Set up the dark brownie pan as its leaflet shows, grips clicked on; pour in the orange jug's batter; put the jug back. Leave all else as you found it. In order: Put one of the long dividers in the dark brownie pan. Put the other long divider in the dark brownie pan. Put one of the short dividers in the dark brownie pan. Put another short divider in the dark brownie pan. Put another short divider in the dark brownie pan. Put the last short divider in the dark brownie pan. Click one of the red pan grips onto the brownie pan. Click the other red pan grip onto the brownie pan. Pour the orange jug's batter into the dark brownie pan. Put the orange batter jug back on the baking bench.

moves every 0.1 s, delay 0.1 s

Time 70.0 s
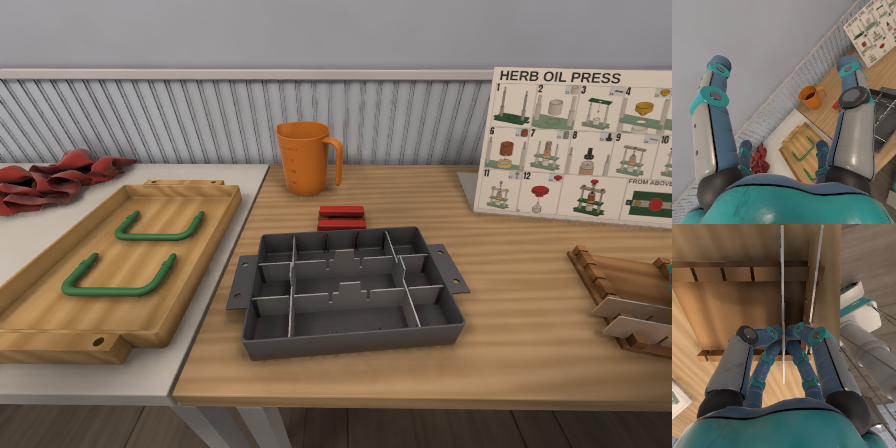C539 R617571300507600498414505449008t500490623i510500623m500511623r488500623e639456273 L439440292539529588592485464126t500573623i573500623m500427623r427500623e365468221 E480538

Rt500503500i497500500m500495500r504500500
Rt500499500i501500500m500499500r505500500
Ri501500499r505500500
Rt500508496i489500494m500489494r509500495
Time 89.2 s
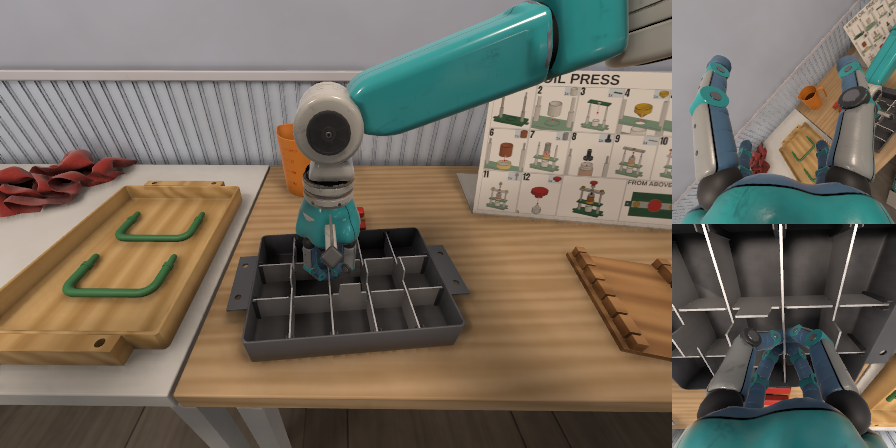C539 R497573316499600497425501566000t500494621i507500622m500507622r493500622e565493313 L439441292539529588592485464126t500573623i573500623m500427623r427500623e365468221 E480538

Rt499519486i470501474m498469474r532501472
Rt500507496i488501493m499488493r513501492
Rt500499500i501500500m500501500r499500500
Rt500498500i502500500m500502500r498500500
Rt500497500i503500500m500503500r497500500
Rt500497500i503500500m500504500r496500500
Rt500486501i514500500m500514500r485500500
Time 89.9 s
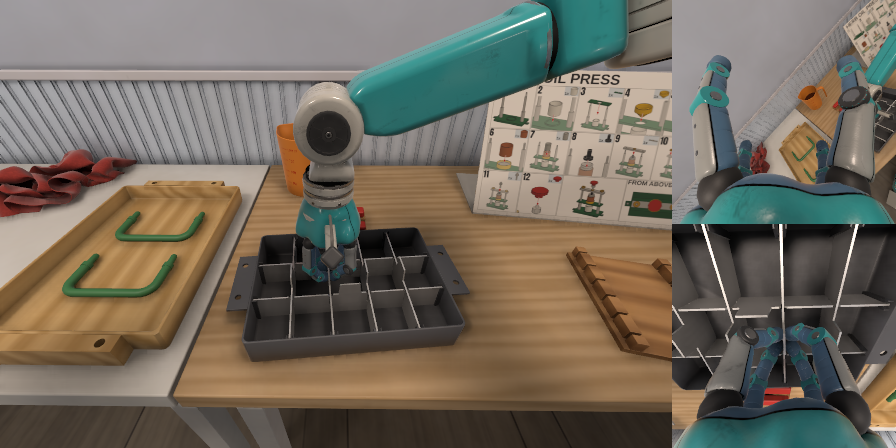C539 R497574316499600497425501566007t500490622i510500622m500511623r490500623e565493313 L439441292539529588592485464126t500573623i573500623m500427623r427500623e365469221 E480538

Rt500476500i522500500m500523499r478500499
Rt500483500i518500500m500518500r482500500
Rt500492501i510500501m500510501r490500501
Rt500499501m500503501r493500502
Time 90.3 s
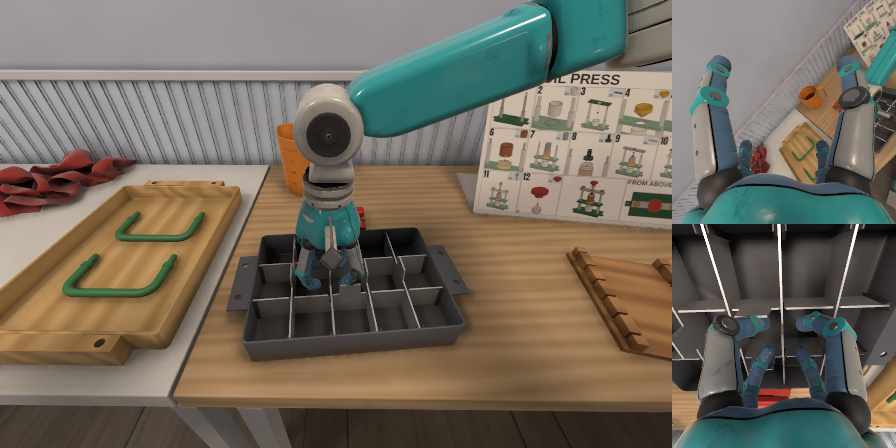C539 R497574315499600497425501566046t500471622i529500623m500530623r475500622e565493313 L439441292539529588592485464126t500573623i573500623m500427623r427500623e365468221 E480538

Rt500499501r493500502
R501499501r492500501
Rt500499500r492500501
Rr491500501
Rt500498500r490500501
R501497501r490500501
R501487501r489500501
R501475502500499500500r489500501
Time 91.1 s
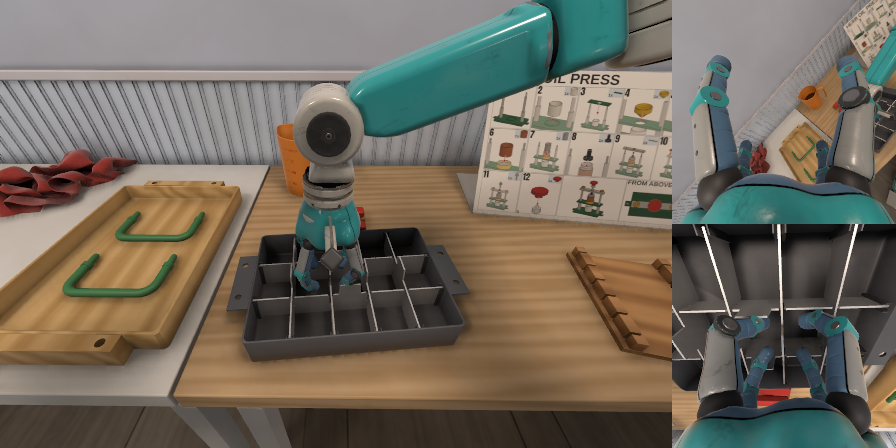C539 R497572315499600497425501566047t500470623i530500623m500530623r469500623e565492313 L439441292539529588592485464126t500573623i573500623m500427623r427500623e365468221 E480538

R501468504500496500500r496500501
R501467507501491500500t500501500r503500500e503478507
R502478511502486500500r506500500e501482505
R502491514502483500500
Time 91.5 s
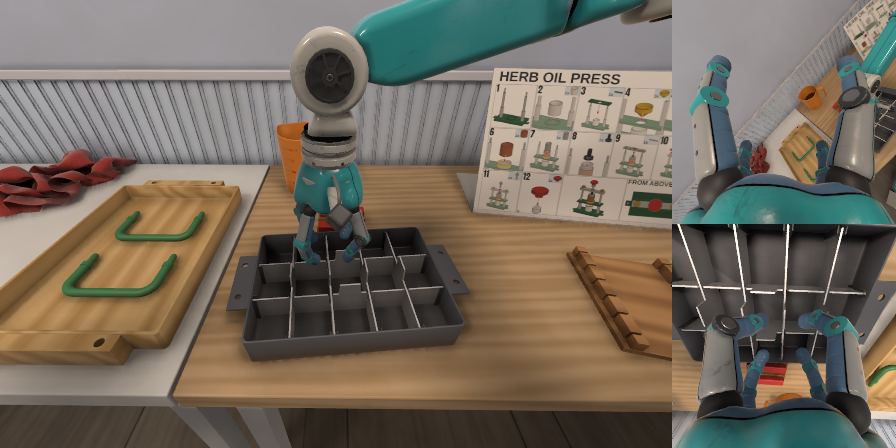C539 R497560319499600499417500556047t500470623i530500623m500530623r467500624e567484316 L439441292539529588592485464126t500573623i573500623m500427623r427500623e365468221 E480538

R502498515501482500500
R502499516502482500500
R502499516503482499500
R503499516503482499500
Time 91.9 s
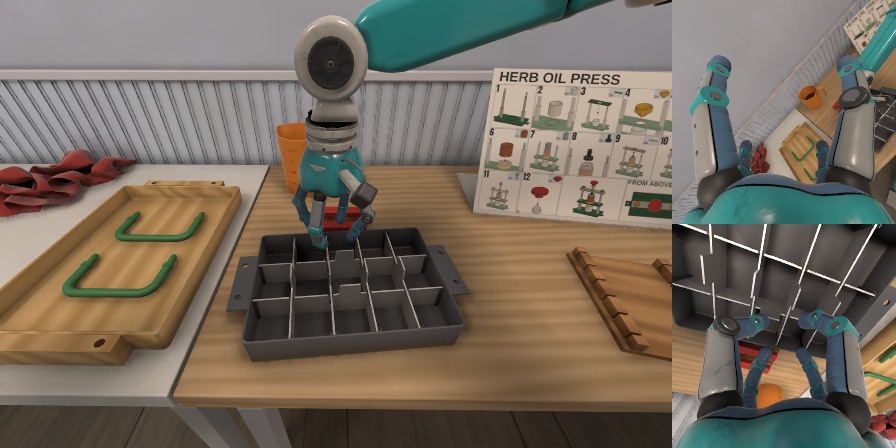C539 R498560325499600501406499535047t500470623i530500623m500530623r469500624e567483316 L439441292539529588592485464126t500573623i573500623m500427623r427500623e365468221 E480538

R503499515502481500500
R503499515502481500500
R502499516502482499500
R502499516502482499500
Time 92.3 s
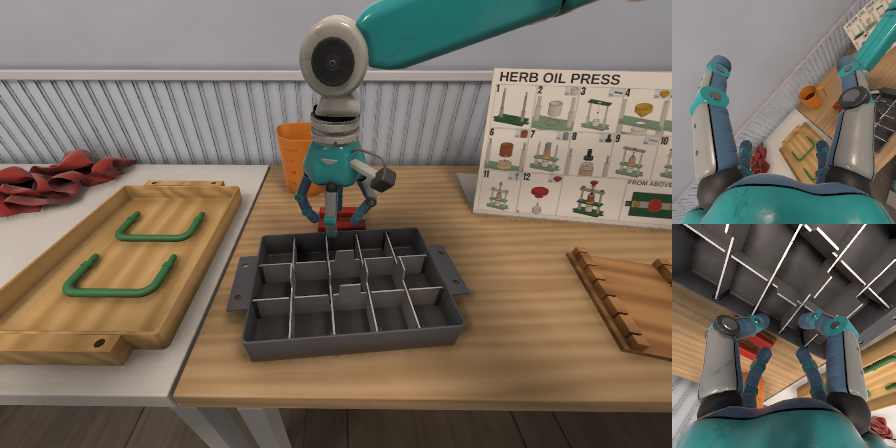C539 R499560333500600504400500505047t500470623i530500623m500530623r469500624e566482316 L439441292539529588592485464126t500573623i573500623m500427623r427500623e365468221 E480538

R502499515502481499500
R503499515502481499500
R502498515502482499500
R502498515502482499500
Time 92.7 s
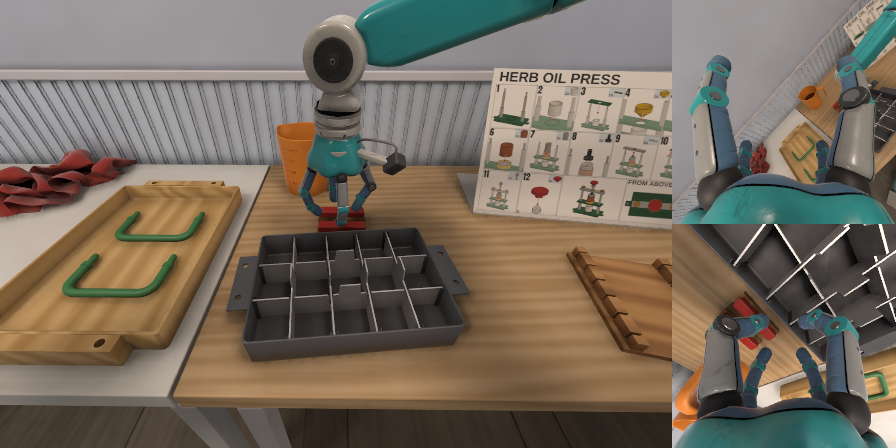C539 R500560340500600506403501478047t500470623i530500623m500530623r469500624e565482316 L439441292539529588592485464126t500573623i573500623m500427623r427500623e365468221 E480538

R502499515503482498500
R503499516503482498500
R503499516502481498500
R502499516502481498500
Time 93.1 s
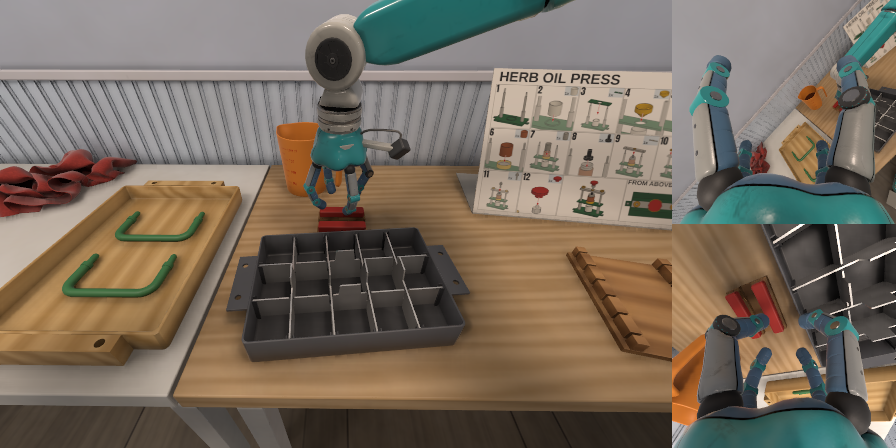C539 R501560347500600510412505452047t500470623i530500623m500530623r469500624e564481316 L439441292539529588592485464126t500573623i573500623m500427623r427500623e365468221 E480538

R502500515502482498500e495497500
R502503514502483498500
R502516510502487499500
R502529505501492499500
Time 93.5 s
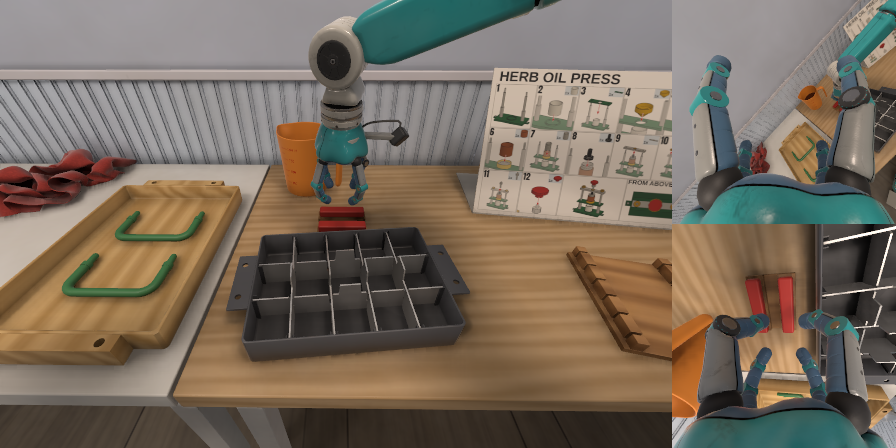C539 R502563353500599512427508433047t500470623i530500623m500530623r469500624e561482316 L439441292539529588592485464126t500573623i573500623m500427623r427500623e366468221 E480538

R501531502
R500523500
R500511499
hold
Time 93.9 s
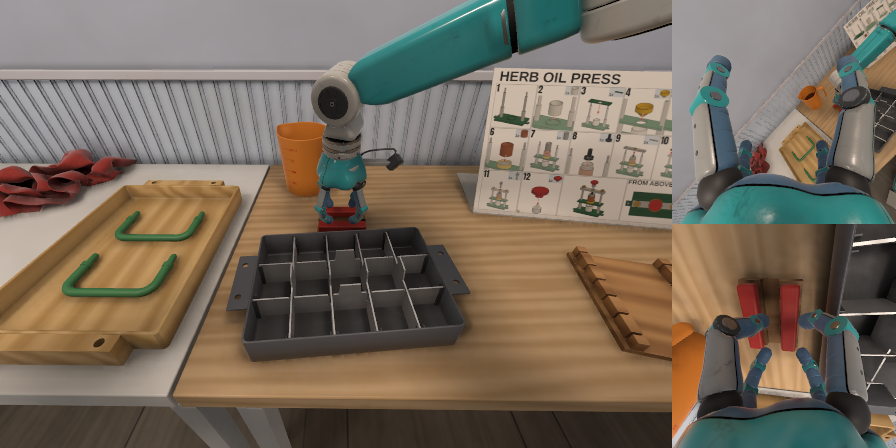C539 R502574354501599512429509431047t500470623i530500623m500530623r469500624e558489313 L439441292539529588592485464126t500573623i573500623m500427623r427500623e366468221 E480538

hold
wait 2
R501506498
R502512496
R502514496
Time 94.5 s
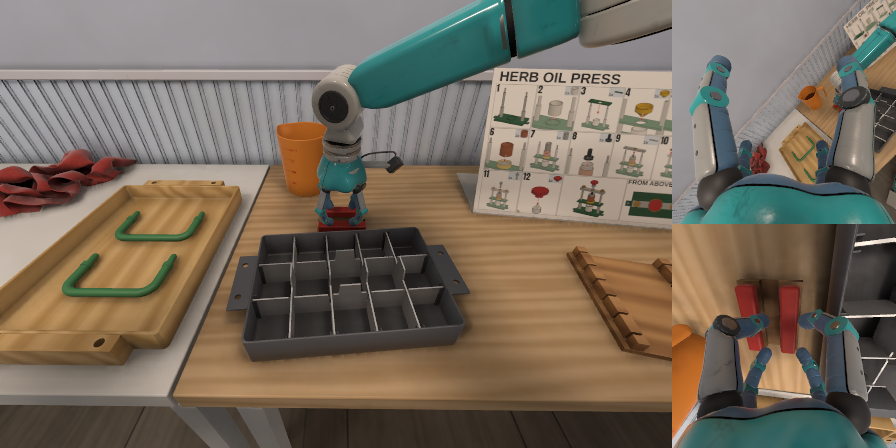C539 R502576353500599512429509431047t500470623i530500623m500530623r469500624e558491313 L439441292539529588592485464126t500573623i573500623m500427623r427500623e365468221 E480538

R501511499
R500507499
hold
Ri501500500
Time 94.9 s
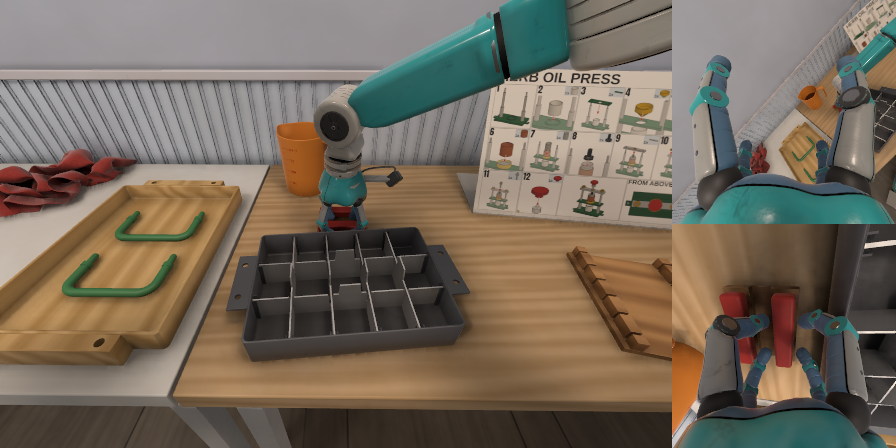C539 R502580353501599512428509431047t500470623i530500623m500530623r469500624e557493312 L439441292539529588592485464126t500573623i573500623m500427623r427500623e365468221 E480538

hold
Rt500504500i496500500m500496500r505500500
Ri495500500m500495500r506500500
Rt500505500i495500500m500495500r506500500
Rt500505500i494500500m500495500r506500500
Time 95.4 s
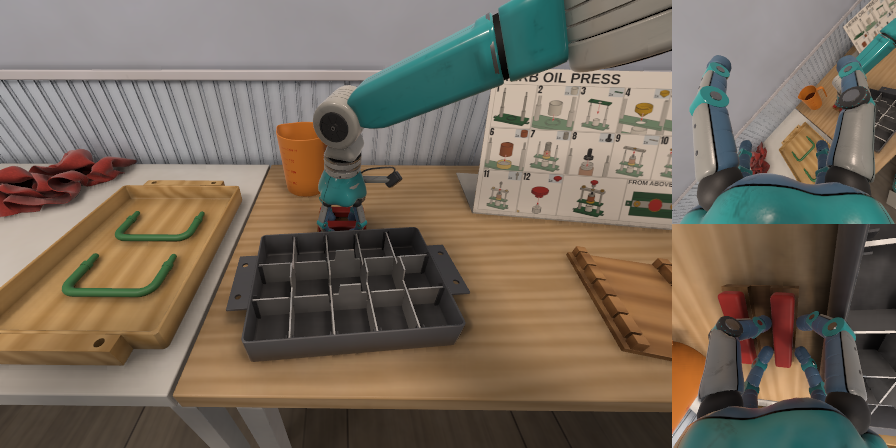C539 R502580353500599512429509431039t500474623i525500623m500526623r474500624e557494312 L439441292539529588592485464126t500573623i573500623m500427623r427500623e365468221 E480538

Rt500505500i495500500m500495500r506500499
Rt500505500i497500500m500495500r506500499
Rt500506498i490500496m500491497r510500496
Rt500517491i473500485m500474486r526500486
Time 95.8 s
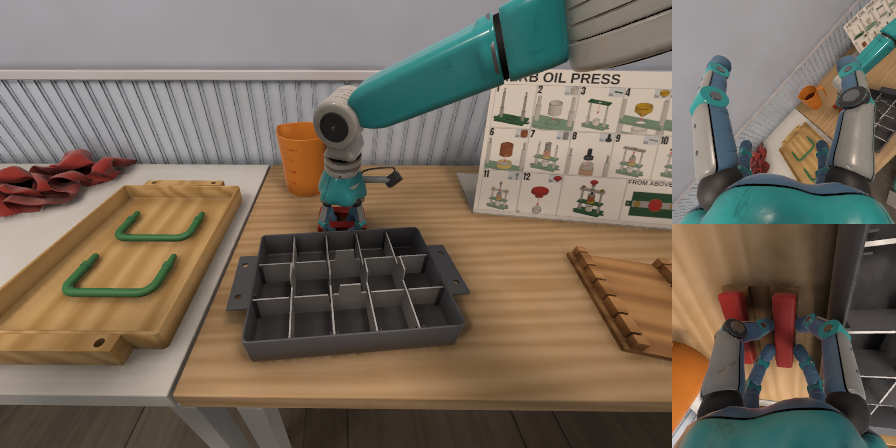C539 R502580353500599513428509431033t500477624i523500624m500523624r478500624e557493312 L439441292539529588592485464126t500573623i573500623m500427623r427500623e365468221 E480538

Rt500527482i461500470m500462471r539500471
Rt500529480i459500466m500460467r541500467
R500496499m500460467r539500468
R500487499t500527482i459500466r539500469
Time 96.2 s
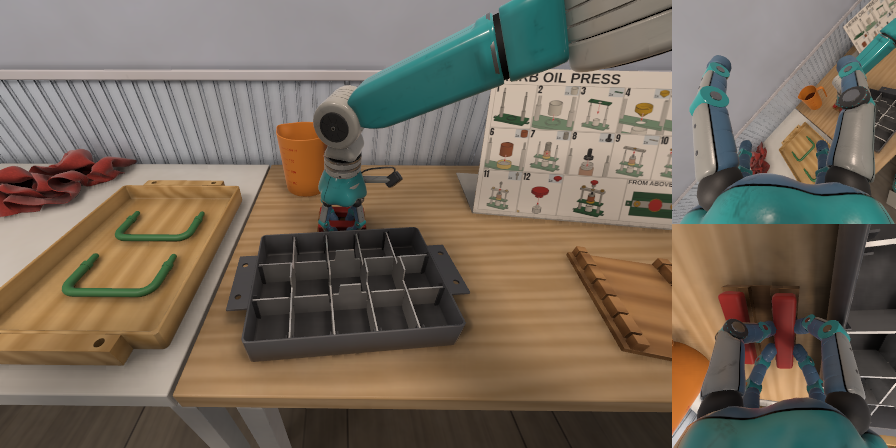C539 R502580353500599512428509431028t500481621i522500623m500522623r480500622e557493312 L439441292539529588592485464126t500573623i573500623m500427623r427500623e365468221 E480538

R500475500t500526482
R501462500e512475509
R500454499500499501500e514470510
R496458494500494500500e511474507
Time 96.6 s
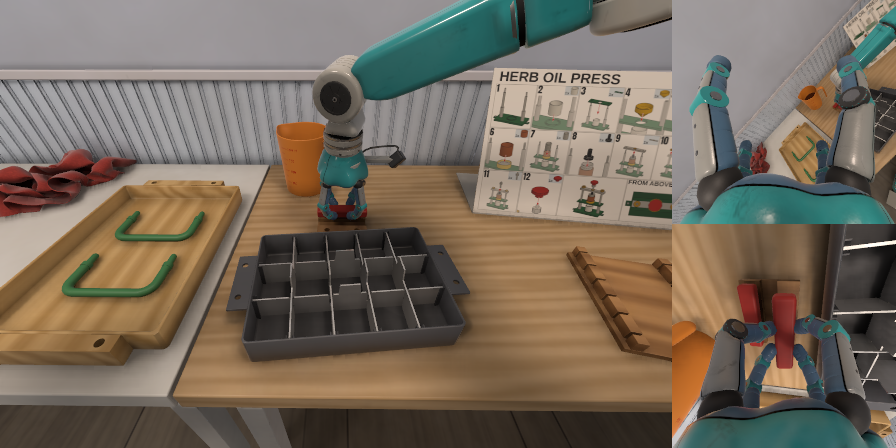C539 R502566353500599513429509430028t500481621i521500623m500522623r480500622e562484315 L439441292539529588592485464126t500573623i573500623m500427623r427500623e365468221 E480538

R491469489499488500500e505482504
R487483486499483500500e498490502
R486494484500481500500
R486500482500481500500
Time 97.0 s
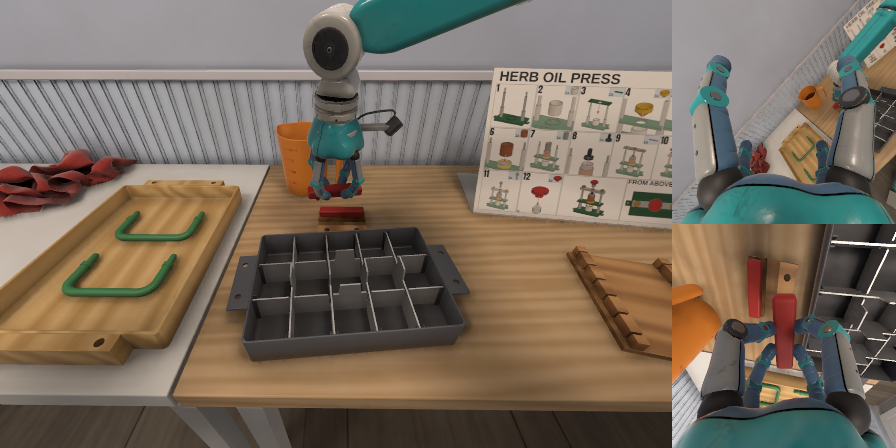C539 R497558348497599512446509416028t500481621i521500623m500522623r480500622e562479316 L439441292539529588592485464126t500573623i573500623m500427623r427500623e366468221 E480538

R485500483500481500500
R485499484500481500500
R486499484500481500500
R486499483500481500500
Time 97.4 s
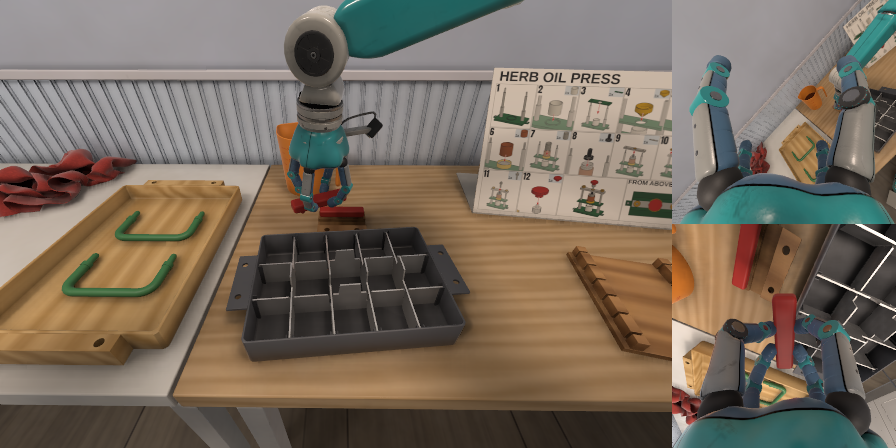C539 R491558341494599511472509404028t500481621i521500623m500522623r480500622e559479316 L439440292539529588592485464126t500573623i573500623m500427623r427500623e366468221 E480538

R485499483500481501500t500526483i459501465m501459466r539501469
R485499484500482501500
R486499484500481500500
R486499483500481500500i459501465m501459466r539501470
